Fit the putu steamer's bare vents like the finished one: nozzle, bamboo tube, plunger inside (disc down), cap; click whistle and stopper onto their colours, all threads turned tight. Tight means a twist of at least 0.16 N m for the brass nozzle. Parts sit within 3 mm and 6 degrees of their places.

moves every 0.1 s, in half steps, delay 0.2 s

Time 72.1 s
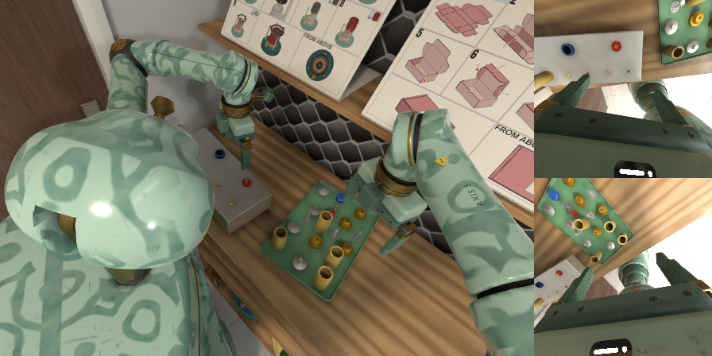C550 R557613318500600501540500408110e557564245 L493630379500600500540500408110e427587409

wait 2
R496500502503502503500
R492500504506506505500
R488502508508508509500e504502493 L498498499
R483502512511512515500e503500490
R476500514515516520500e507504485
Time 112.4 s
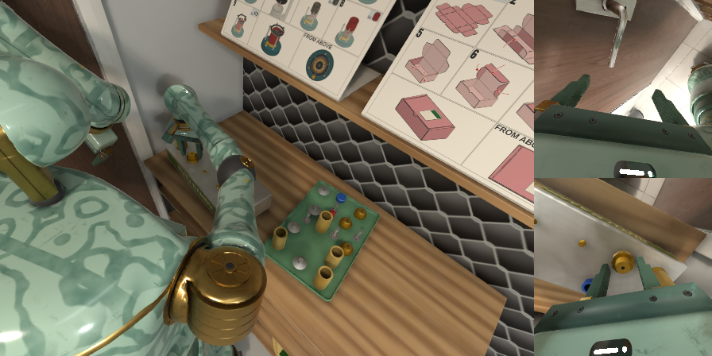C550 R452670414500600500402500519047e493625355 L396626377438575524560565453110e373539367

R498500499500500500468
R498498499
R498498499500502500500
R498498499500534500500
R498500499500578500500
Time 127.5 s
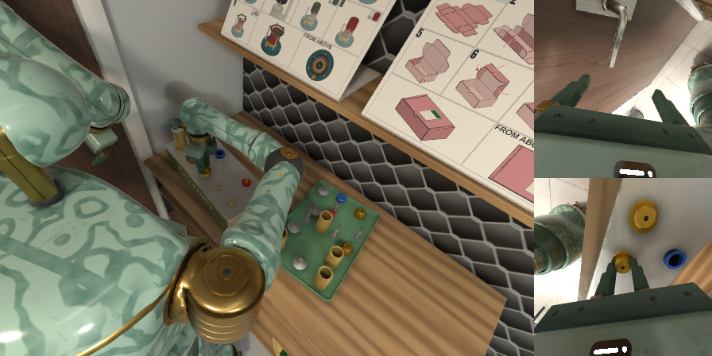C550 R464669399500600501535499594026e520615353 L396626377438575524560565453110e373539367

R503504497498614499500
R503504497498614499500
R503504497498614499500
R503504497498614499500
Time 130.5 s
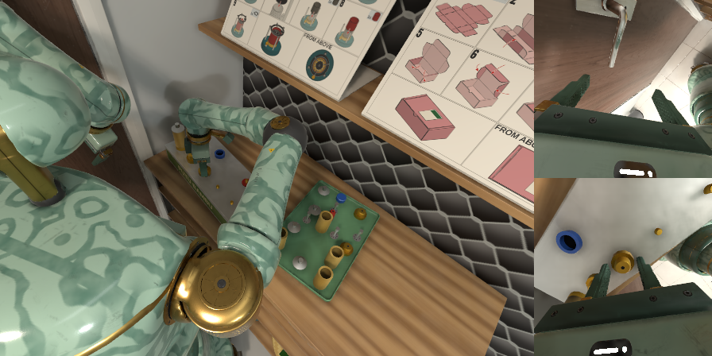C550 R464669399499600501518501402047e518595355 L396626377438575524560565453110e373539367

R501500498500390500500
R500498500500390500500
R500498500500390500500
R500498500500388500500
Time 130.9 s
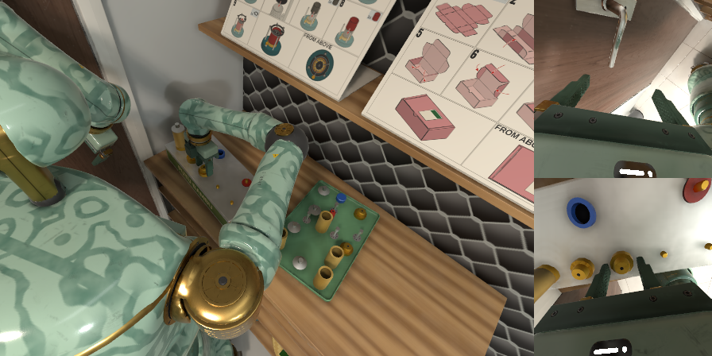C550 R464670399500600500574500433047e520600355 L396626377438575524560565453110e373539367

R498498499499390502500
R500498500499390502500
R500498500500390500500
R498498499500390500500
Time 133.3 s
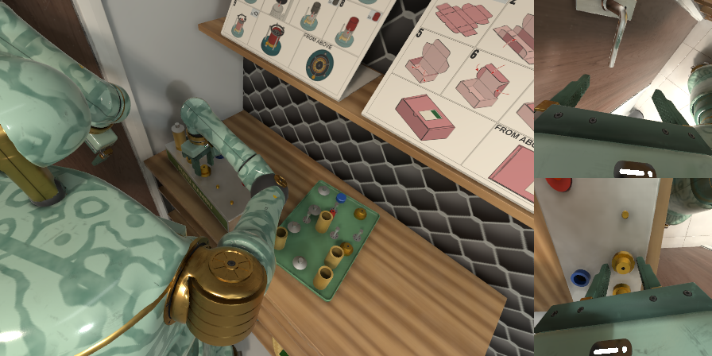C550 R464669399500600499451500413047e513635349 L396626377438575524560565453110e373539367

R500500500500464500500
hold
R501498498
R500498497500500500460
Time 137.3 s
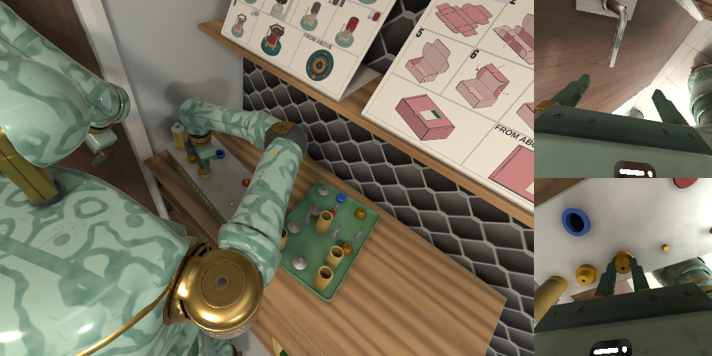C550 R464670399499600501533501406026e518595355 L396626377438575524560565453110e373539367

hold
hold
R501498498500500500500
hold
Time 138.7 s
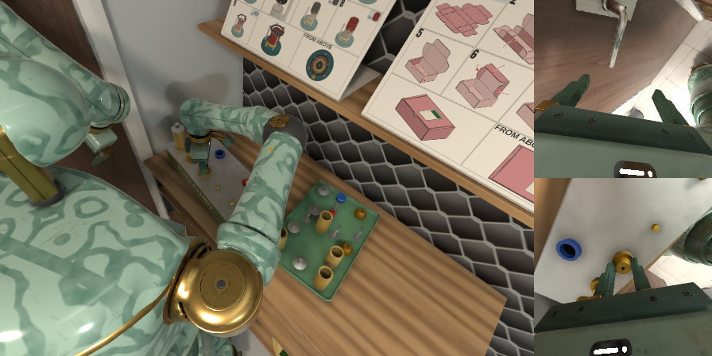C550 R464670399499600501505501400047e518594355 L396626377438575524560565453110e373539367

R498500499500498500500
R498500499498464499500
R501500498498418499500
R501500498498396499500
R501498498500390500500
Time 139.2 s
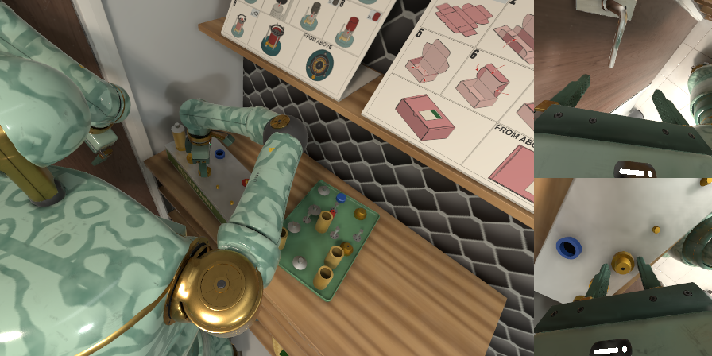C550 R464670399499600500516500401047e518595355 L396626377438575524560565453110e373539367

R500498500500390500500
R498500499500390500500
R498500499500390500500
R498500499499390502500
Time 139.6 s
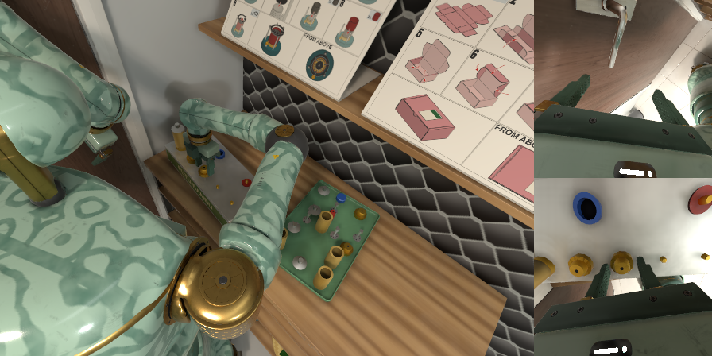C550 R464670399500600500582500443047e520601355 L396626377438575524560565453110e373539367

R500500500499388502500
R500500500500388500500
R498500499500390500500
R498498499499390502500
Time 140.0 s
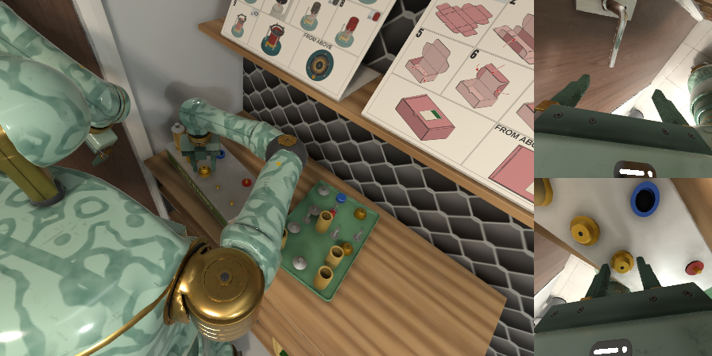C550 R464670399500600500595500531047e521609354 L396626377438575524560565453110e373539367

R500498500499390502500
R501500498502390501500
R500500497502392501500
R498500499500390500500
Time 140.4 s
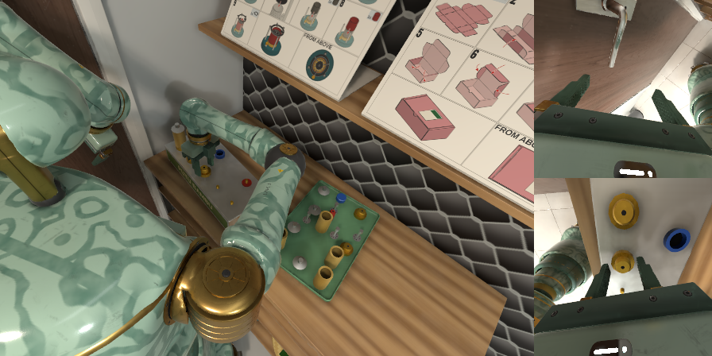C550 R464670399500600499550501587047e520613353 L396626377438575524560565453110e373539367

R498500499500390500500
R500500500500390500500e492532494
R500500500500388500500
R498500499500390500500
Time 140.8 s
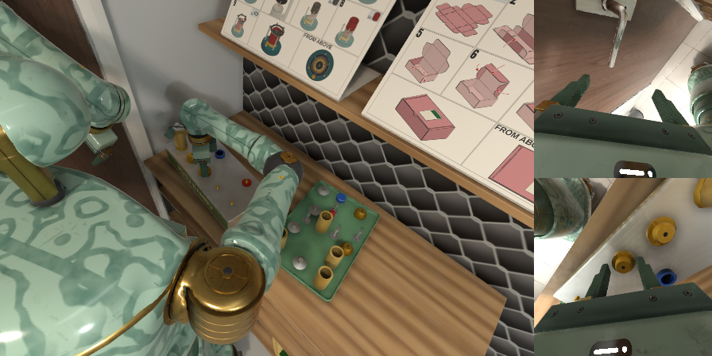C550 R464670399500600500461500592047e519621352 L396626377438575524560565453110e373539367

R498500499500390500500
R500498500499390502500
R500498500499390502500
R498500499502390501500e489530494
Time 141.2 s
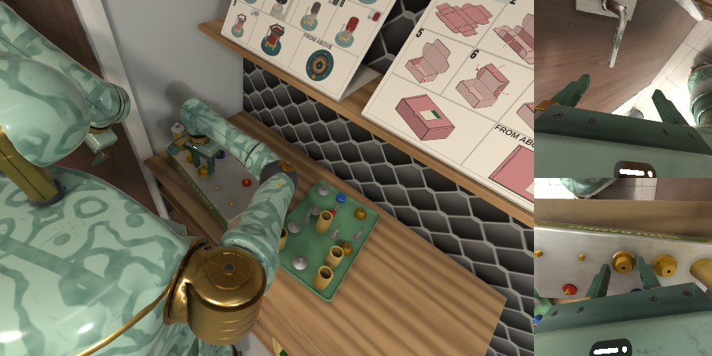C550 R464670399500600500410500543047e518625351 L396626377438575524560565453110e373539367

R498500499502390501500
R501500498500390500500
R500498500500390500500
R498500499500390500500e482528493
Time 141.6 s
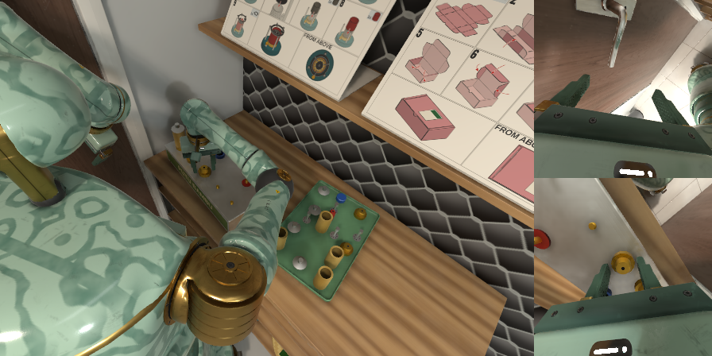C550 R464670399500600500407500463047e516630350 L396626377438575524560565453110e373539367

R498500499500392500500
R498500499500392500500
R500498500500422500500
R501500498500466500500
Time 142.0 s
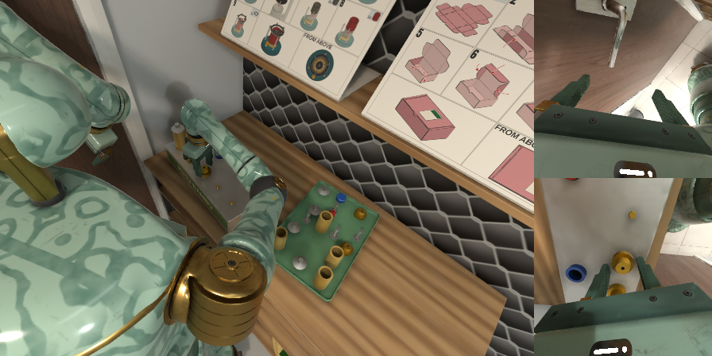C550 R464670399500600500473500404047e512636349 L396626377438575524560565453110e373539367

hold
hold
R500498500500502500460
R500498500500500500460
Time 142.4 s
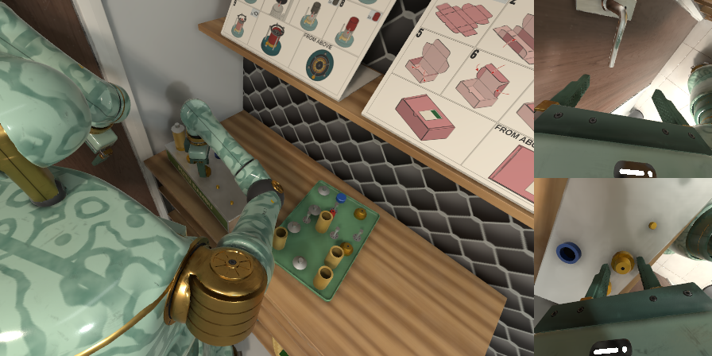C550 R464670399500600500498500400047e511637348 L396626377438575524560565453110e373539367

R498498499500500500460
R498498499500500500490
R498498499500502500490
R498498499500532500490
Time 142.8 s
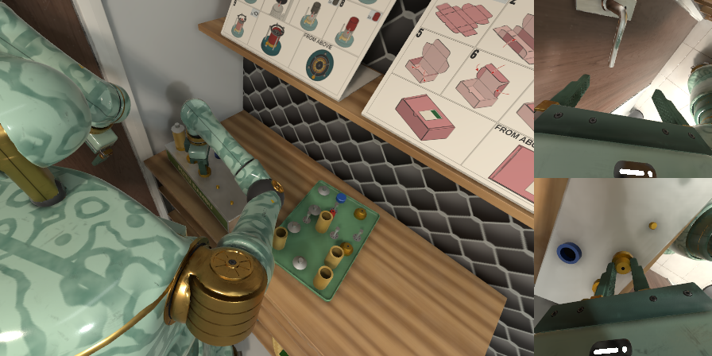C550 R465670399500600500498500400026e511637348 L396626377438575524560565453110e373539367

R498500499500574500500e509488502
R498500499500598500500
R498500499500606500500
R500500500500608500500
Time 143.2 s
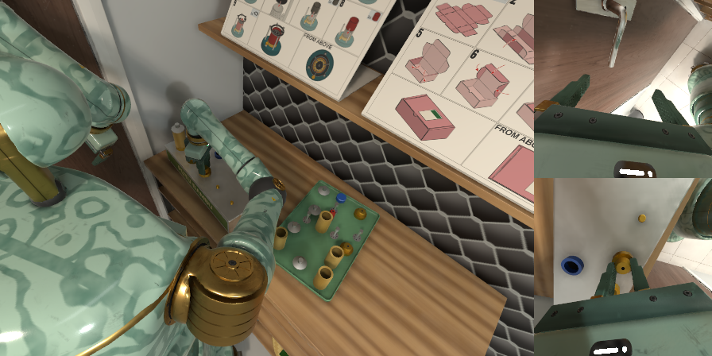C550 R464670399500600500464500407026e512636349 L396626377438575524560565453110e373539367

R500500500500606500500e512480505
R500500500501606498500
R500500500500606497500
R500500500498606499500
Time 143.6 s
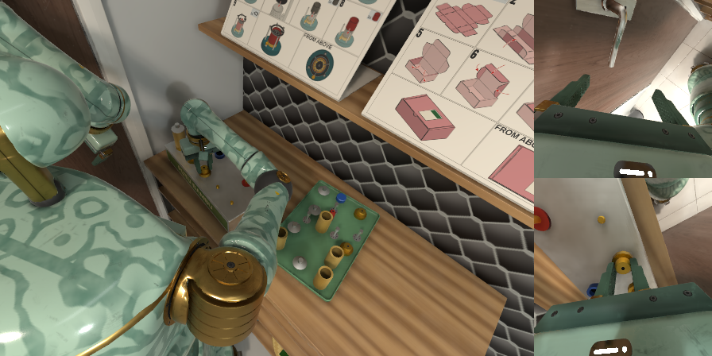C550 R464670399500600500408500461026e515631350 L396626377438575524560565453110e373539367

R500500500501606498500
R501500498501604498500e509482505
R503500500500604497500
R503500500498608499500
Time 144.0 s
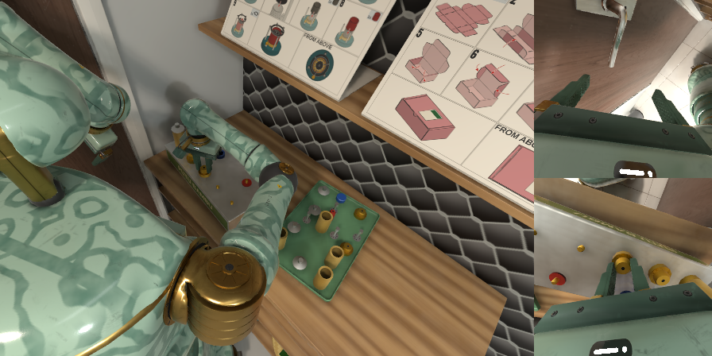C550 R464670399499600500408499538026e518625351 L396626377438575524560565453110e373539367

R503500500500608497500
R503500500500608497500
R503500500498604499500
R503500500498606499500e502480504
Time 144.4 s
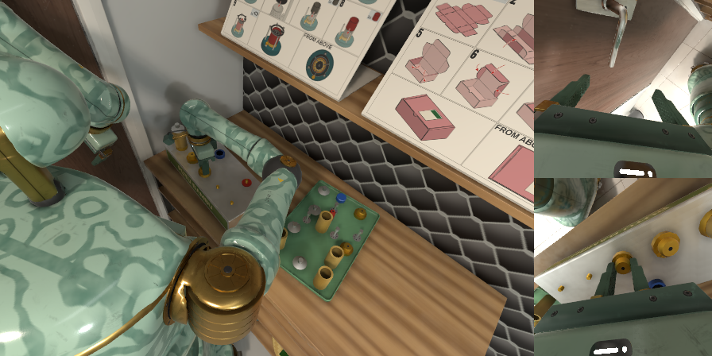C550 R464670399499600501472499596026e520619352 L396626377438575524560565453110e373539367

R504500498498606499500
R504500498498606499500
R504500498498608499500
R504500498498608499500
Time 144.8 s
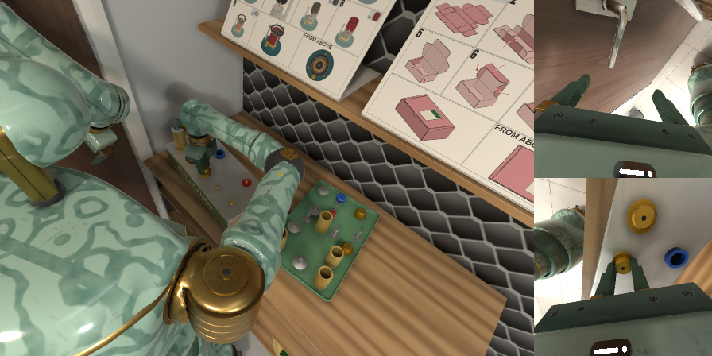C550 R464670399499600501539500592026e520616353 L396626377438575524560565453110e373539367

R503500497498606499500
R503500497498606499500
R503500497498604499500
R503500497498604499500
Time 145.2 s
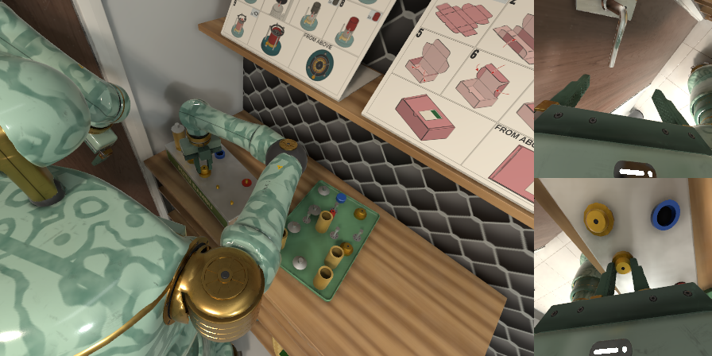C550 R464670399499600501597500526026e521608354 L396626377438575524560565453110e373539367

R503500497498606499500
R503500497498606499500
R503500497498604499500
R503500497498606499500
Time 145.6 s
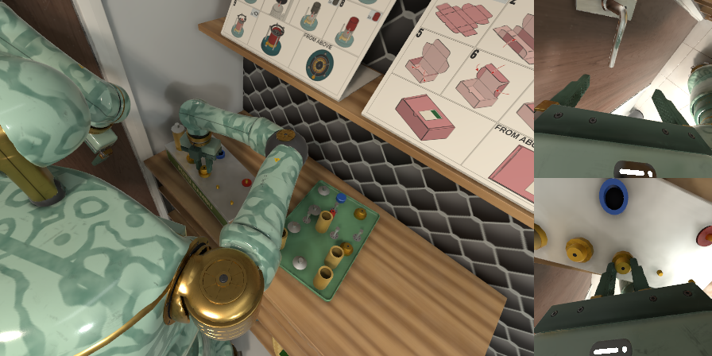C550 R464670399499600501586501450026e520602355 L396626377438575524560565453110e373539367

R503500497500606497500
R503500497500592497500
R503500497498576499500
R503500497498548499500
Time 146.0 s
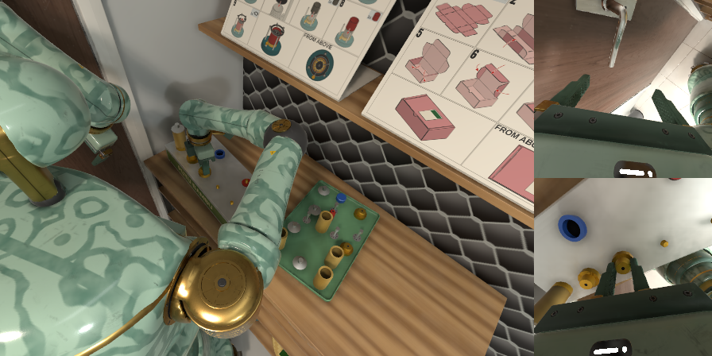C550 R464670399500600501528501404026e518595355 L396626377438575524560565453110e373539367

hold
R501500498498504499500
hold
hold
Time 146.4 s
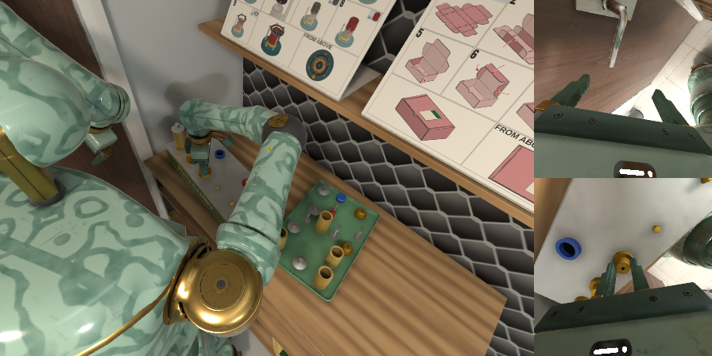C550 R464670399499600501507501400026e518594355 L396626377438575524560565453110e373539367

R503500497498518499500
R501500496497544497500e466442500
R503500497498542499500e453424500
hold
R504500498500506497500
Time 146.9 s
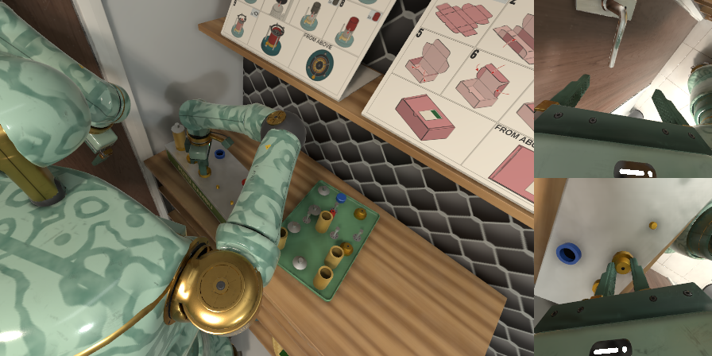C550 R464670399499600500489500401026e513585355 L396626377438575524560565453110e373539367

hold
R504500498498502499500
hold
R501500498500500500500
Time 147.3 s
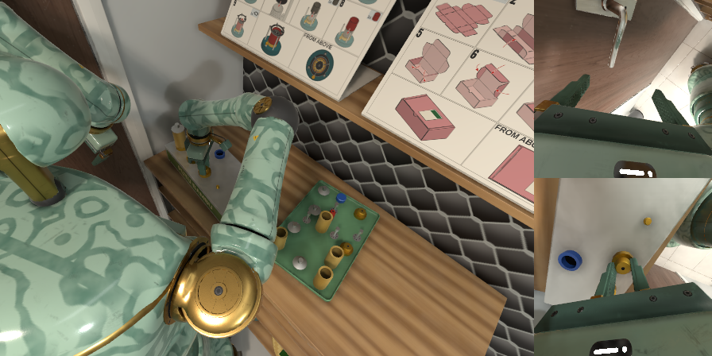C550 R464670399500600500484500401026e512584355 L396626377438575524560565453110e373539367

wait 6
R500500500
hold
R500500500500500500521
hold
hold
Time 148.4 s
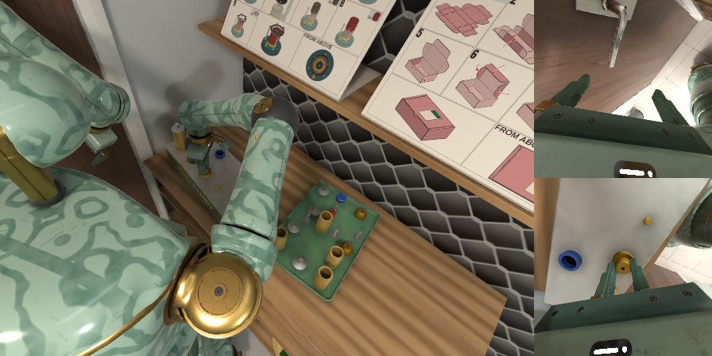C550 R464670399499600501484500401026e512584355 L396626377438575524560565453110e373539367

R500498497
R500490497
R504474498498502499500
R514460493
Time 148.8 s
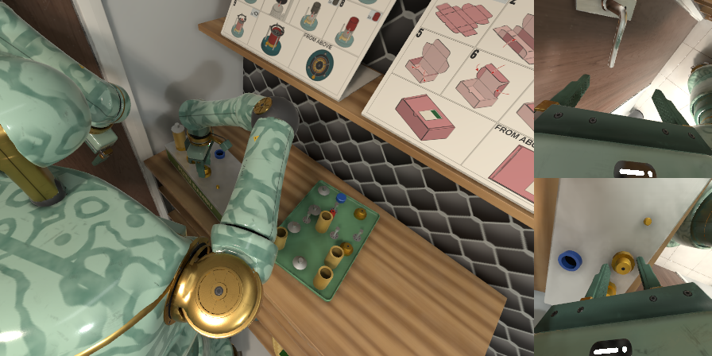C550 R464670399499600500484500401047e512584355 L396626377438575524560565453110e373539367

R535450482
R558454470500492500500
R573470462500474500500
R581486458500452500500
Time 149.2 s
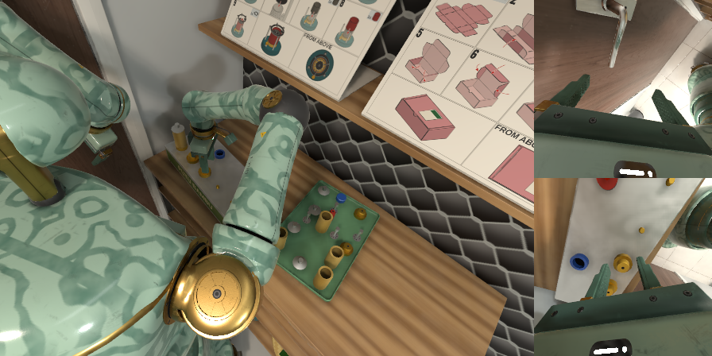C550 R471660396500600500485500401047e519576350 L396626377438575524560565453110e373539367

R584496458497432500500
R585504456497418500500
R585510456500412500500
R585512456500412500500
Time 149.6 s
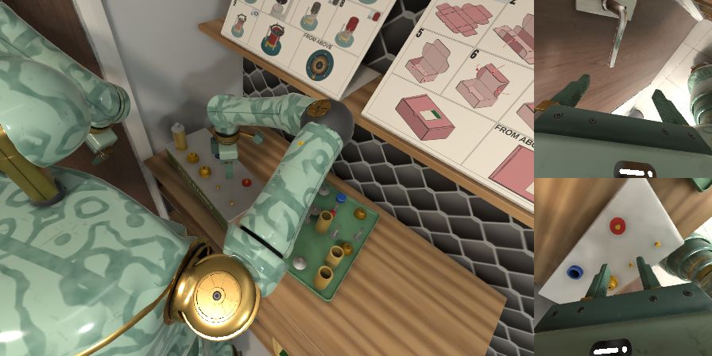C550 R487659388500600500523500403047e534576343 L396626377438575524560565453110e373539367

R583514457498414499500
R583518457497412500500
R581518458499414502500
R584516458500414500500
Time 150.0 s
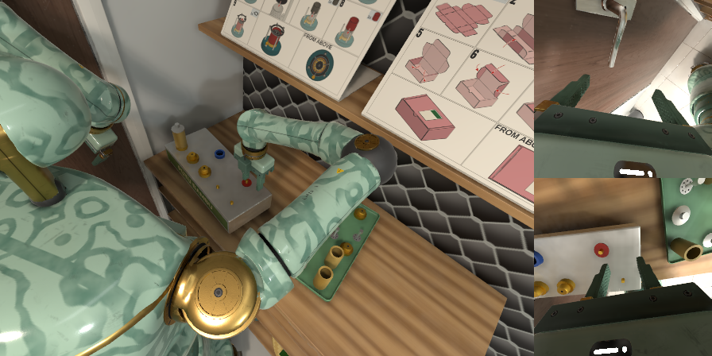C550 R505662379500600501578500437047e552584331 L396626377438575524560565453110e373539367

R584514458500414500500
R585514456498412499500
R583512457498412499500
R581508458500414500500
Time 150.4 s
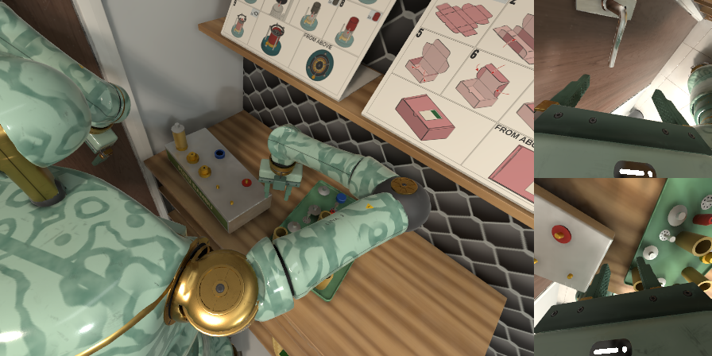C550 R524665370499600501600501497047e564592315 L396626377438575524560565453110e373539367

R583506459500414500500
R584502458500412500500
R584498458500412500500
R585494456500412500500
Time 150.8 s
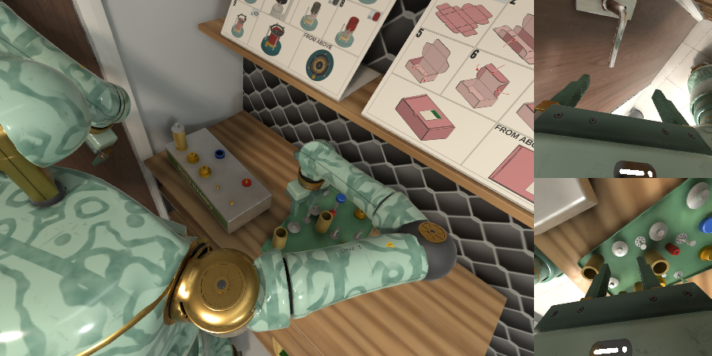C550 R542667361500600501581500558047e571598297 L396626377438575524560565453110e373539367

R585492456500412500500
R584490458500420500500
R584492458498438499500
R577500460498460499500
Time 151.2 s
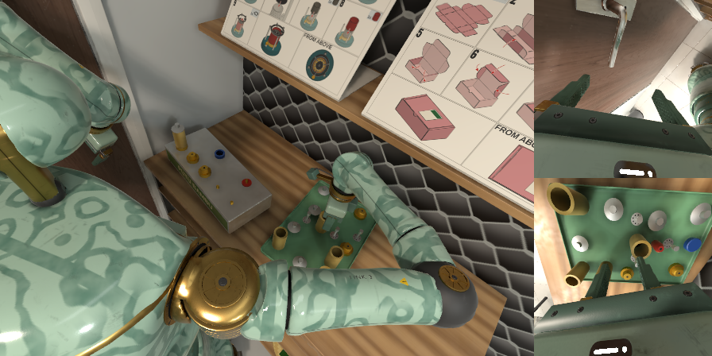C550 R563666350499600501524500597047e573602279 L396626377438575524560565453110e373539367

R561514470500482500500
R542526478
R520526488
R505518497
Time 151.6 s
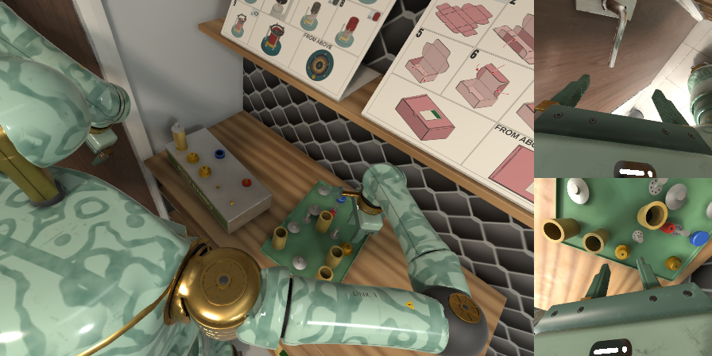C550 R576667344499600500505500600047e572602273 L396626377438575524560565453110e373539367

R499508502
hold
hold
hold
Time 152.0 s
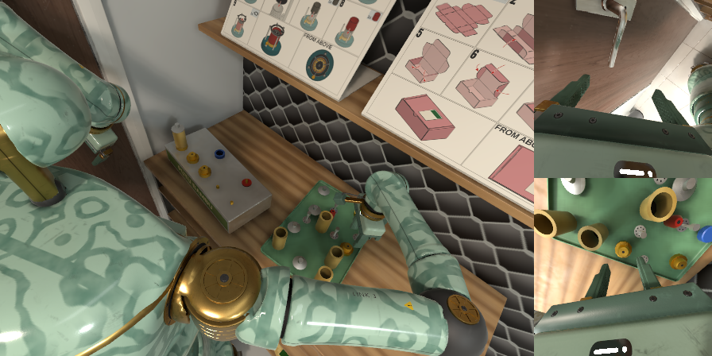C550 R577671343499600500506500600047e572603272 L396626377438575524560565453110e373539367

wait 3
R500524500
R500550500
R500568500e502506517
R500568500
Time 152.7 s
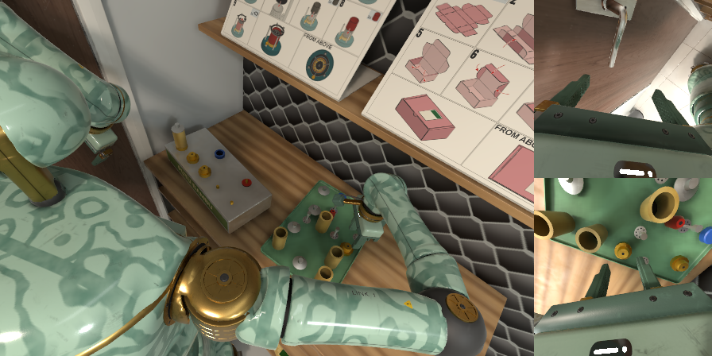C550 R577674343499600500506500600047e572603272 L396626377438575524560565453110e373539367

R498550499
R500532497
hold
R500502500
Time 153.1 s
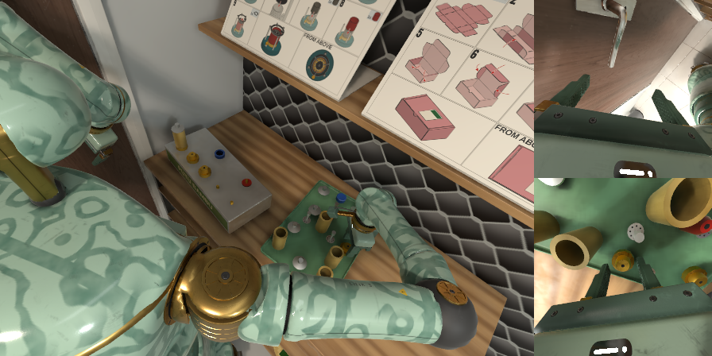C550 R577687343499600500506500600047e572605276 L396626377438575524560565453110e373539367

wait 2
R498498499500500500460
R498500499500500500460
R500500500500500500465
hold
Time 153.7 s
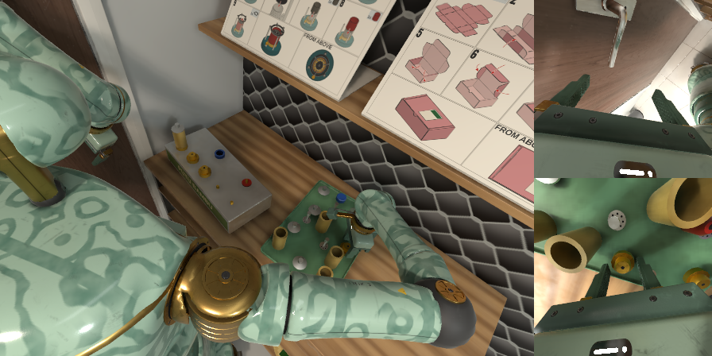C550 R577688343499600500506500600027e572606276 L396626377438575524560565453110e373539367

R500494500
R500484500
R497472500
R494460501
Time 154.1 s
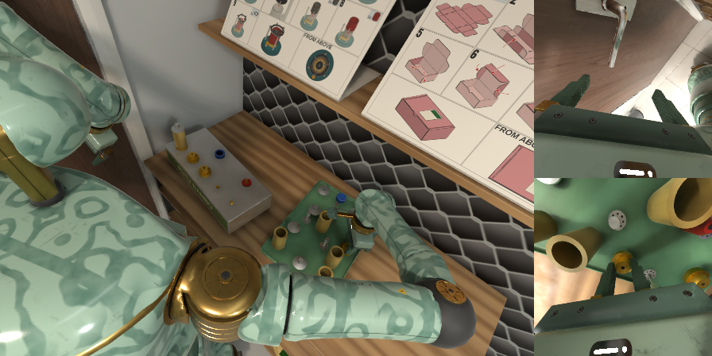C550 R577687343499600500506500600027e572606276 L396626377438575524560565453110e373539367

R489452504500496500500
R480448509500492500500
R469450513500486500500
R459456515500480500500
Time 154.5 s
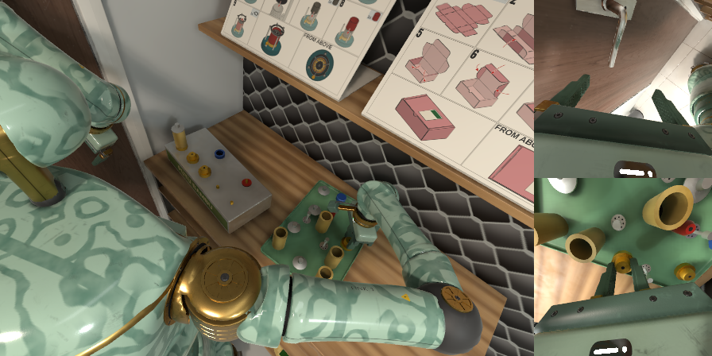C550 R575677344500600500503500600027e572604274 L396626377438575524560565453110e373539367

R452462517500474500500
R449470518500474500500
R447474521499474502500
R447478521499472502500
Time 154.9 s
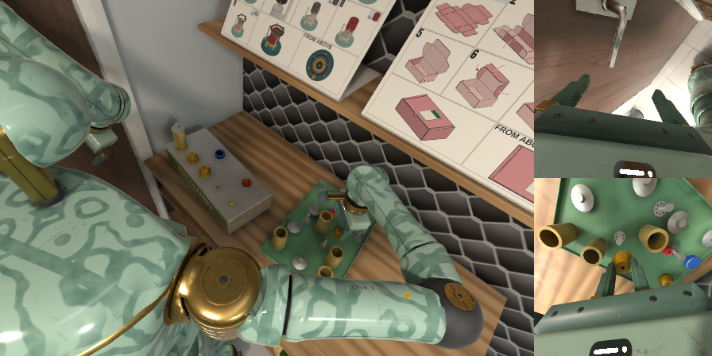C550 R566670347500600500488500599027e573603276 L396626377438575524560565453110e373539367

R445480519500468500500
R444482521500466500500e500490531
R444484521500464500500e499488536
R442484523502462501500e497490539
